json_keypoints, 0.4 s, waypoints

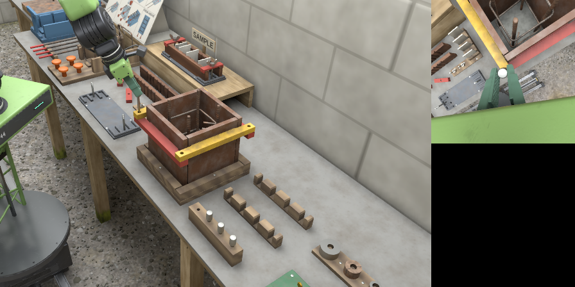R 638 55 256, 37 24 -90, 56 -83 0, 16. Base. Camera 1168 -974 950, -21 77 -61, 95 30 5
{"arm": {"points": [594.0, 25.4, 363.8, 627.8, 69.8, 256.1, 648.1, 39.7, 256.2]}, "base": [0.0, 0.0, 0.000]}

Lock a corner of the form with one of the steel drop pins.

{"arm": {"points": [594.6, 25.1, 338.1, 633.0, 62.8, 230.4, 644.2, 46.2, 230.4]}, "base": [0.1, 0.0, 0.000]}
